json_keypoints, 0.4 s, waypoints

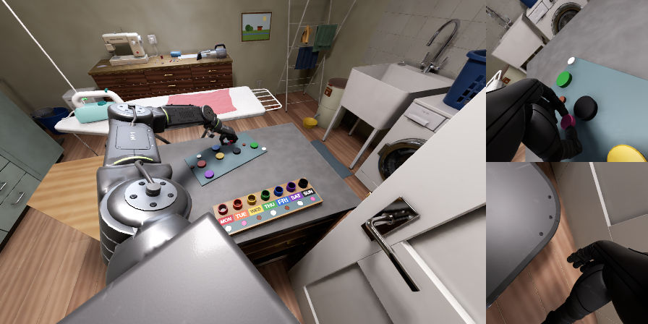R 42 -261 355, -49 -8 -87, 87 -2 -49, 81, tips 13 -10 103, 18 89 104, 3 90 105, -11 90 102, -24 88 86. L 466 565 833, 0 1 -100, -93 36 0, 7, tips 14 -25 90, 15 -52 91, 5 -37 56, -8 -34 51, -18 -34 46. Base. Head 48 47. Camera 105 62 1363, 46 51 -73, 74 -67 0
{"right": {"points": [99.8, -250.6, 459.4, -2.4, -259.5, 379.4, 85.5, -261.8, 330.6], "thumb": [12.5, -10.4, 103.3], "index": [17.7, 89.0, 104.3], "middle": [3.3, 89.7, 105.3], "ring": [-10.5, 90.0, 102.2], "little": [-23.7, 87.9, 85.7]}, "left": {"points": [465.1, 564.5, 952.8, 452.8, 570.4, 832.8, 478.2, 560.5, 832.9], "thumb": [14.4, -24.6, 90.1], "index": [14.8, -52.4, 91.3], "middle": [5.3, -36.5, 56.4], "ring": [-7.9, -34.0, 50.7], "little": [-18.1, -34.0, 45.5]}, "base": [0.0, 0.0, 0.000], "head": [0.840, 0.817]}

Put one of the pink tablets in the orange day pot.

{"right": {"points": [99.6, -250.6, 459.4, -2.6, -259.4, 379.3, 85.4, -261.7, 330.5], "thumb": [12.5, -10.3, 103.3], "index": [17.8, 89.0, 104.3], "ring": [-10.6, 89.9, 102.2]}, "left": {"points": [409.0, 478.3, 968.9, 399.8, 486.2, 848.9, 417.4, 470.9, 848.8], "thumb": [14.9, -26.8, 89.4], "index": [15.8, -49.8, 90.3], "middle": [5.3, -37.5, 55.6], "ring": [-8.9, -35.0, 49.8], "little": [-18.0, -34.1, 45.4]}, "base": [-0.1, 0.0, 0.000]}
